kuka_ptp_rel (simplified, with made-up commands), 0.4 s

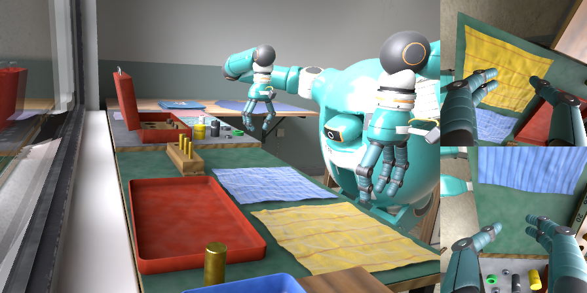R joints 99 75 -48 137 106 -99 87, 347 -178 138, 1 0 -100, 100 0 1, 40, tips 0 -29 145, 12 28 147, -12 28 147. L joints 100 99 -66 104 -76 91 42, 468 404 141, 1 -1 -100, 98 20 1, 53, tips 0 36 145, 12 -34 146, -12 -34 146. Torso joints 387. Base. Camera 976 777 349, -44 -86 -25, -90 44 6

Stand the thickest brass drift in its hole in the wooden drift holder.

R: PTP_REL {A1 0.55, A2 -0.41, A3 0.02, A4 0.75, A5 0.28, A6 -0.14, A7 1.28}
R: GRIP(39.8)
L: PTP_REL {A1 -0.18, A2 1.00, A3 0.06, A4 0.73, A5 0.33, A6 -0.42, A7 -0.24}
L: GRIP(53.5)
SET_base({forward 50.0, left -34.6, turn_left -9.73})
